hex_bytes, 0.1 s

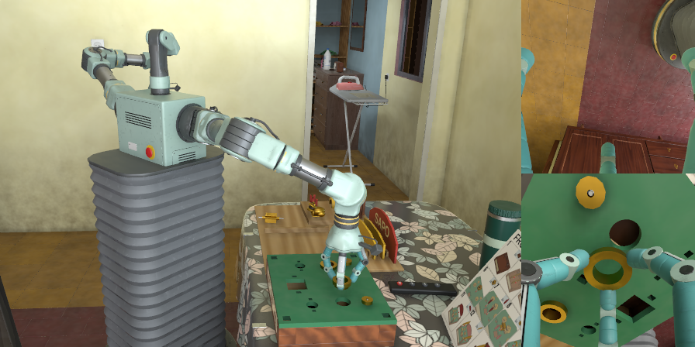R 215 611 1042, 0 100 1, -97 0 -24, 41, tips 0 -29 146, 25 14 146, -25 14 146. L -465 399 2139, 0 100 0, 73 0 -68, 142, tips 0 82 147, 71 -41 147, -71 -41 147. Base. Camera 737, 0 30 95, 100 -1 0

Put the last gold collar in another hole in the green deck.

83A80B829800800800D01800800800800800800800800800800800800800800800000800800800800800800800800800800800800
